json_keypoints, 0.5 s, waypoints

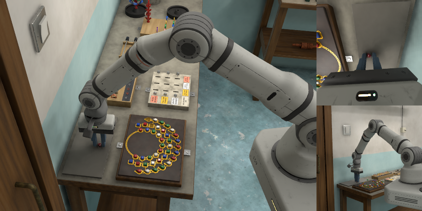R 637 -243 24, 0 0 -100, 98 -21 0, 18. Base. Camera 597 565 995, -14 -70 -70, -99 16 3
{"arm": {"points": [636.9, -243.0, 144.4, 618.4, -239.1, 24.4, 655.5, -247.3, 24.4]}, "base": [0.0, 0.0, 0.000]}

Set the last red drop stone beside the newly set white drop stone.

{"arm": {"points": [636.7, -242.9, 143.2, 627.0, -240.8, 23.2, 646.5, -245.3, 23.2]}, "base": [0.1, 0.0, 0.000]}
